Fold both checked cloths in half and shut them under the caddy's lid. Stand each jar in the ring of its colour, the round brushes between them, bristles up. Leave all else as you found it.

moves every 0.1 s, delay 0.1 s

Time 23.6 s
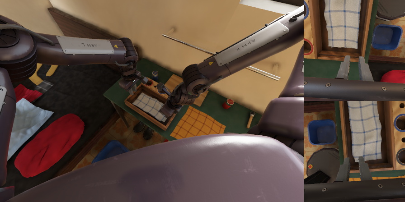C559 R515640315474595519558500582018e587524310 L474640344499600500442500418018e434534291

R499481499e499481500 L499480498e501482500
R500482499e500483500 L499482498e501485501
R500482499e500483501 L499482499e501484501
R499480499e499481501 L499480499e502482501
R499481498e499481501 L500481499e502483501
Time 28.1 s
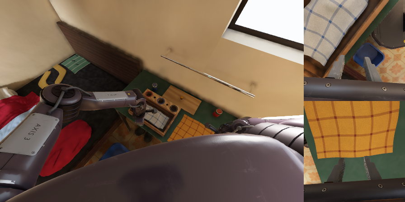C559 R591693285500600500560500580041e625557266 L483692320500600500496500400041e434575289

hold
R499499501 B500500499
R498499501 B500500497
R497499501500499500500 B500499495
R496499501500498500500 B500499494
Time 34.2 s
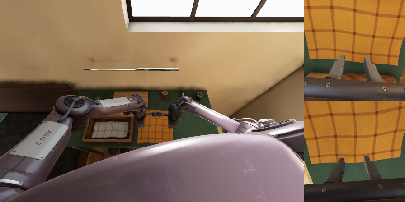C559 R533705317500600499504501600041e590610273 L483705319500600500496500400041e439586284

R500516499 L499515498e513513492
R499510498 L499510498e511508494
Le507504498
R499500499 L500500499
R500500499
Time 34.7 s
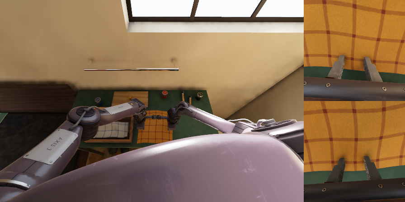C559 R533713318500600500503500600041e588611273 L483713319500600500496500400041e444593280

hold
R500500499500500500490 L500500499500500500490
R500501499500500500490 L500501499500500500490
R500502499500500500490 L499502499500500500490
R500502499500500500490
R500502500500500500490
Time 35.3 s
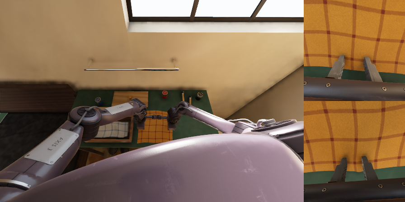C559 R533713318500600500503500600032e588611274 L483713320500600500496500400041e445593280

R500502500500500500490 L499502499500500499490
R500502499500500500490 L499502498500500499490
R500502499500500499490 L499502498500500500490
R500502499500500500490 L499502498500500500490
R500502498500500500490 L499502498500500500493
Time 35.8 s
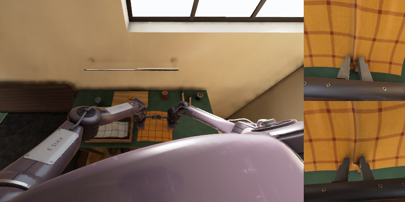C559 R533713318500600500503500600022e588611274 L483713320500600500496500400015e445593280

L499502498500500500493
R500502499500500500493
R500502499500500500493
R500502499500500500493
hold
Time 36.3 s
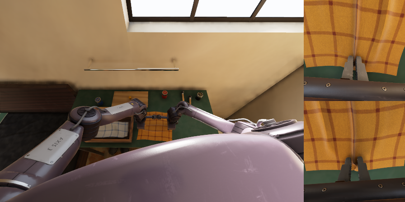C559 R533713318500600500503500600013e588611274 L483713320500600500496500400005e445593280

hold
hold
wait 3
R500498499 L498498499
R500493499 L498494499
R501487499500500500495 L498488499500500500495
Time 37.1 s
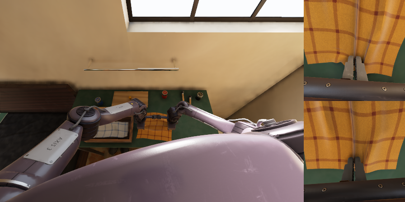C559 R533713318500600500503500600003e588611273 L483713319500600500496500400003e444593280

R500482498501500500500 L499482498
R500476498503501502500 L499475499502500500500
R500470498505501504500 L499469499505500500500
R500462498507500506500 L499461499508500499500
R499455498510499508500 L499455499509501499500
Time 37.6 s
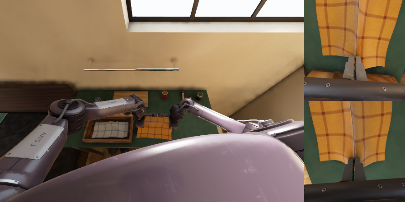C559 R533700317495600505504495600002e595608271 L483700319500600505496505400002e434586283

R498452499511499509500 L498452499510500500500e472473505
R495453500511499509500 L494453499510500500500
R483457502509498509500 L483458499509500500500
R469464503507497507500 L469465501507499500500
R457477504505498504500 L456478503504499500500
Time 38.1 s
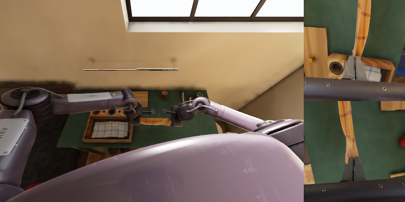C559 R527675318479595523503477597002e609595266 L477675320501597523496523403002e415573284

R449488504 L448490503502499500500
R446494504 L446496503e465485480
R446496504 L446496503e468484479
R448496504501499500500 L447496503e471487477
R448496504 L448496503e473490475
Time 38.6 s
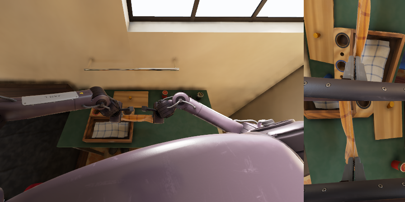C559 R500670321476594525503474597002e592610272 L450670322501597526497526403002e396563274

R448496503 L447496503500499500500e477490476
R448496504 L446497503e480490477
R448496504500499500500 L447497504e483492478
R448496504 L447497503e485493479
R451496504 L450496504e488493482
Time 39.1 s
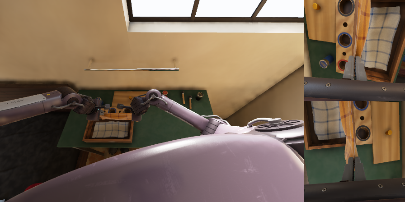C559 R471668324476594525501474597002e565617279 L421669325501597525498525403002e383557260

R455496504 L455496503501499500500e491495485
R467497503 L466497502
R479497502 L478497501500499501500
R492498501 L491498500
L499498500
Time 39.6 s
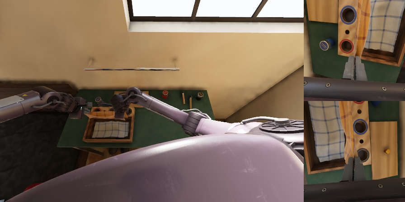C559 R452666326476594525501474597002e547615285 L402667326501597526500526403002e379555252

R503500499
R502500499
hold
hold
R502500500 L501500499
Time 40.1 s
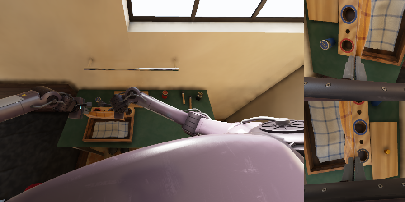C559 R451667326476594525501474597002e546614286 L401667326500597526499526403002e379555252

R503500500
L502499500
hold
hold
L501499499
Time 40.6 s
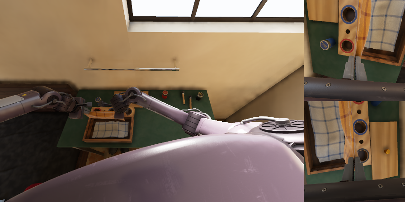C559 R452667326476594525501474597002e546614286 L402667326500597526499526403002e379555252

hold
hold
hold
hold
R502510499 L502509499
R503521499 L502521499501501501500
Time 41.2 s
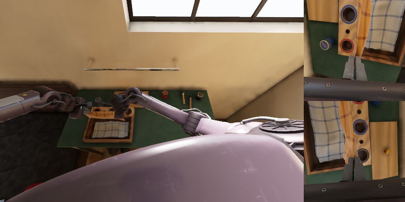C559 R452667326476594525501474597002e546614286 L402667327500597526500526403002e379555252

R503530499500499500500 L501530498500501501500
R501534496499499501500 L500534495499500500500
R501535488496500501500 L501534487497500500500
R502532480494500500500 L500532479495500501500
R502529472493500500500 L500528474493499501500e506519501
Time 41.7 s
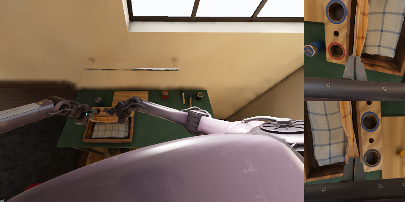C559 R452685322476595521501478598002e548613287 L402685322500598522498522402002e382563256

R502527469493500500500 L501526470493500500500e505517500
R501526469493500500500 L500525469493500500500
R501525470493500500500 L500525470493500501500
R502523473493500500500 L501523474493500501500
R502521476493500500500 L500520478493500500500
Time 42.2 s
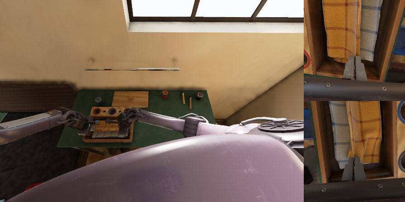C559 R452700307476597509501491600002e545616282 L402701307500600509499509400002e385572256

R501517481494500500500 L500516481494500500500
R502514484495500500500 L501513484496500501500
R502508490 L501507491498500501500
L500502497
hold
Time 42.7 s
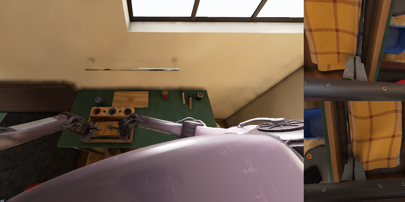C559 R452708300476597501501499600002e543618278 L402708300500600501499501400002e387577257

hold
R501499499500500500516 L500499499499500500516
hold
hold
hold
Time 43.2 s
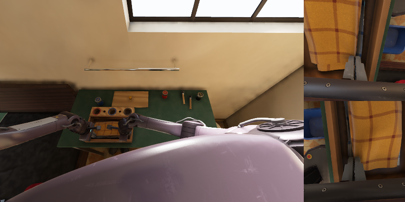C559 R452708299476597501501499600002e542618278 L401708300500600500498500400002e388577258

hold
R501499500
R501497500 L502497500
R501488500 L502488500
R501478500 L502477500
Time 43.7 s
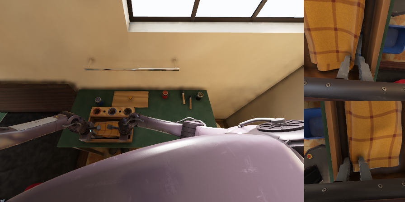C559 R452707299476597501501499600018e543618278 L401707300500600500498500400018e388577258

R501469503500500499500 L501468503
R501465505500500498500 L501465506
R501470508500500497500 L501470508e495483501
R501479509500500496500 L502479509e499488504
R501489506 L501489506e501495504
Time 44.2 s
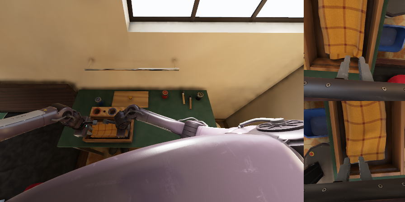C559 R452691303479598501501499600018e544618278 L401691303500600500498500400018e382568255

hold
hold
hold
hold
hold
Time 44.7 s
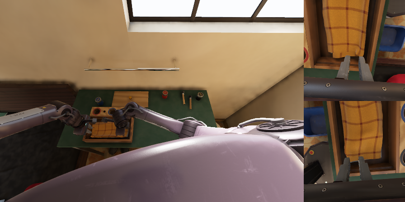C559 R452690304481598501501499600018e542618278 L401690304500600500498500400018e382566255

L502499500
hold
hold
hold
B500500505
B500500519
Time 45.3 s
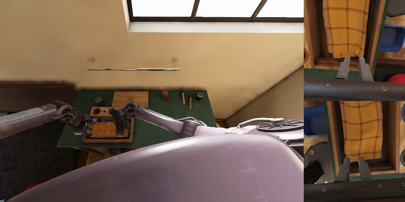C559 R452690304481598501501499600018e542618278 L402690304500600500498500400018e382566256

B500500537
R500499499 B500500551
B500500556
B500500553
B500500541
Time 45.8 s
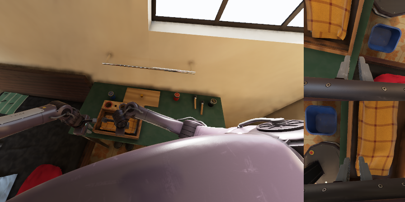C559 R452690304481598501501499600018e543618277 L402690304500600500499500400018e383566258

L503498500 B500500523
hold
hold
hold
hold
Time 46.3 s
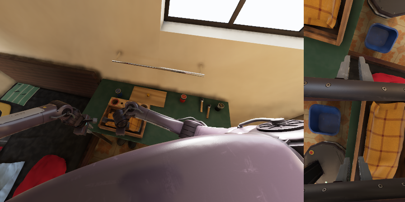C559 R452690304481598501501499600018e542618278 L402690304500600500498500400018e382566256

hold
hold
hold
hold
hold
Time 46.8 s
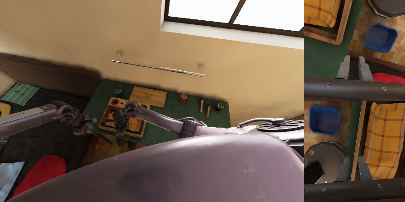C559 R452690304481598501501499600018e542618278 L402690304500600500498500400018e383566256

R507496507501503501527 L501491499
R514493515501506503500 L501481499
R522490525502509505500 L501471499
R529488532503512506500 L502463499
R532486537503513507500 L502457499
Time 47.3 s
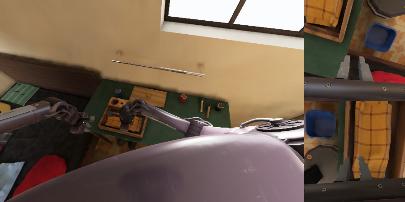C559 R459687312476597506512497599025e549618278 L402680304500600500499500400018e380562253

R532485538502514507500 L501456499
R532484539503514507500 L500459499e495480493
R533485538503514506500 L500464499e496483493
R533485538503514506500 L501472499e498490496
R533485538503514507500 L502481499
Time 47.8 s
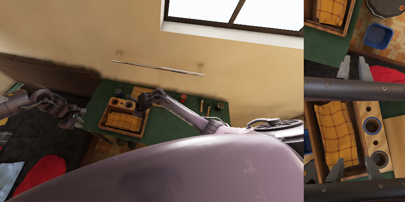C559 R476679334467593518538495592045e564618278 L401659304500600501499501400018e375552246

R534486539503514507500 L501491499
R533485539503514507500 L501497499
R533485539503514507500
R533485538503514507500
R532485536503513506500
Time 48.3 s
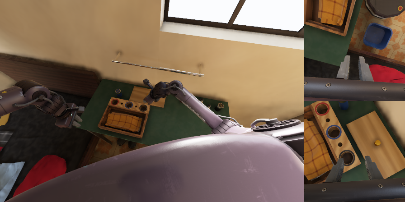C559 R494671355462587533562498579045e575616277 L401656304500600500499500400018e375550244

R530486533503512505500
R523490525502509504500
R515493516502506503500
R507496507501504502500
R502498501
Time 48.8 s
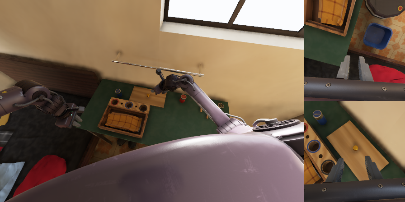C559 R506666370462582543575500567045e580614277 L401656304500600500499500400018e375550244

hold
hold
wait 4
R500501498e499503503 L501501499e501502503
R500506498e499508503 L501506499e501507503
R501513499e498514502 L501512499e501514503
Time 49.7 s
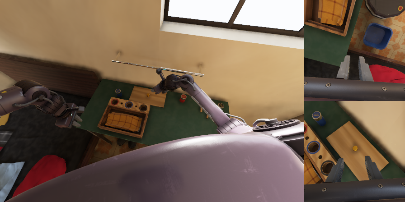C559 R506665369462582543575500566045e580613277 L401656304500600500499500400018e375550245

R501519500e498518502 L501518499e501519503
R501524500e498520502 L500524499e502522504
R501524499e498520501 L500525499e502523504
R501520499e498519501 L501520499e501521503
R501518499e498519502 L501517500e501519503
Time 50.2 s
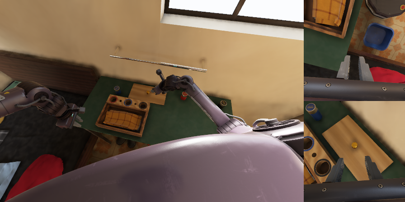C559 R506667369462582543575500566045e580613277 L401658304500600500498500400018e375550245

R501517499e499519502 L500517499e501519503
R501518499e499519502 L501518499e501520502
R501518499e498519502 L501518499e501520502
R501518499e498519502 L500518499e501520503
R500518499e498519502 L500518499e501519502
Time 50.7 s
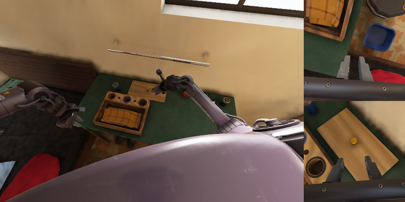C559 R506667370462582543575500566045e580613277 L401657304500600500498500400018e375550245

R500518499e498519502 L501518499e501519503
R501516499e498519502 L501516499e501519502
R501512499e499519503 L501512499e500517501
R501506499e499512503 L501505499e500510501
hold
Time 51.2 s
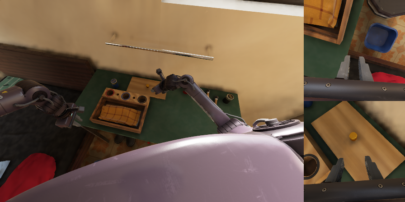C559 R506665369462582543575500566045e580613277 L401655304500600500499500400018e375549245

hold
hold
hold
R493501508
R486502516
R480507522 L500500500
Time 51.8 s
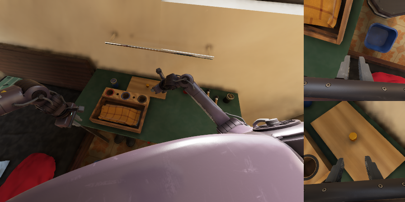C559 R505665371462582543575500566045e578614279 L401655304500600500499500400018e374550245

R478514524501499499500
R481519522
R485521517500500500500
R489517512
R493512507
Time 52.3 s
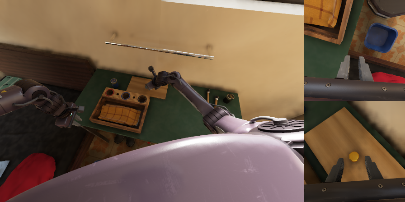C559 R495674383462582543575500567045e566612289 L401655304500600500498500400018e375550244

R498506503
hold
hold
hold
hold
hold
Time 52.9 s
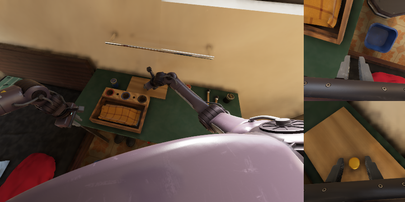C559 R492677385462582543575500567045e563611291 L401655304500600500499500400018e375550244

R501499499500500500460
R501499499500500500460
R501499499500500500460
hold
R501499499500500500463
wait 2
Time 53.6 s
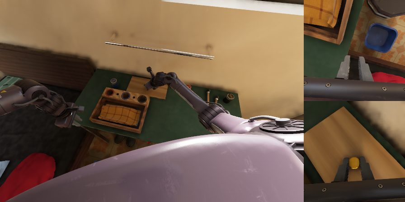C559 R493677385462582543575500567023e563611291 L401655304500600500498500400018e375550244

hold
R501494499
R501485499
R500472500
R500461499
R494460490
R483469476
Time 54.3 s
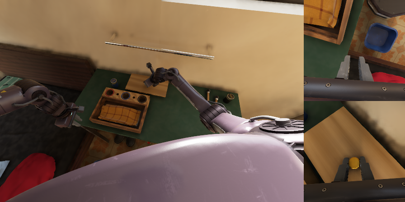C559 R492666385462582543575500566023e564611291 L401655304500600500498500400018e375550244

R474483465
R469494459
R468500457
R468501457
R468501457
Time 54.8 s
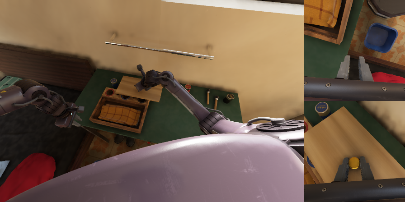C559 R479658367463582543575499566023e563615284 L401655304500600500499500400018e375550244

R469501457
R469502457
R469501457
R469501458
R471501460
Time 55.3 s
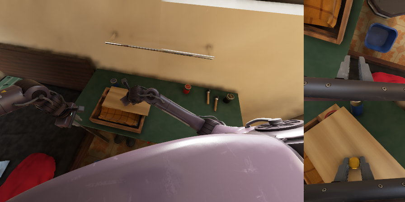C559 R460660344463582543575500566023e561618279 L401655304500600500498500400018e375550245

R476500467
R483500476
R491500486500500501500
R498499494
hold
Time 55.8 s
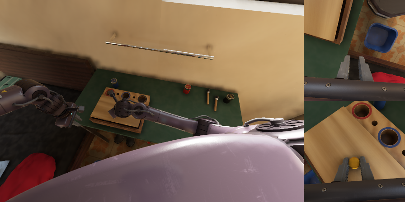C559 R449661329462582543575500566023e557618280 L402655304500600500498500400018e375550245

hold
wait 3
R501498500
hold
hold
hold
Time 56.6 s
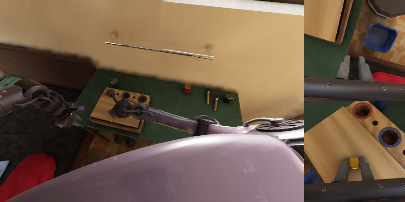C559 R448661329462582543575500566023e557618280 L401655304500600500498500400018e375550245

R503500498498500499500
R504502496496500498500
R503504496497500499500
R501504498
R501502502
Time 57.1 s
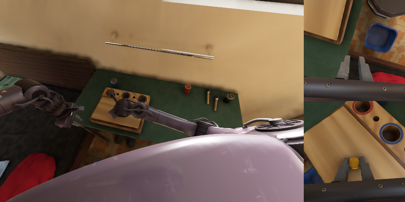C559 R449662328464584539575501566023e555619278 L401655304500600500498500400018e375550245

R500501503
R499502502
R500504500
R501504499501500501500
R501504498503500501500
